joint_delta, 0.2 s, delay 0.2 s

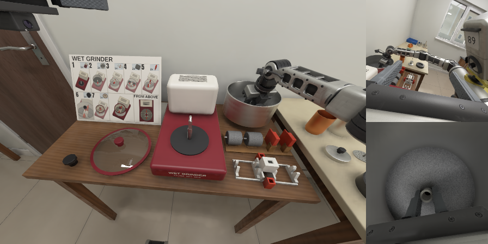R joints 82 28 -83 46 -99 68 7, 668 -262 74, 32 7 -94, 20 -98 -1, 24. L joints 54 47 -3 110 -45 78 -17, 346 163 451, -4 -100 -7, -99 3 12, 110. Torso joints 307. Base. Head 4 42. Camera 125 5 446, 74 5 -67, 7 -100 0

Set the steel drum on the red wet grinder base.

R610516520544516616525477 L495502505504502499500500 T501 B500500500
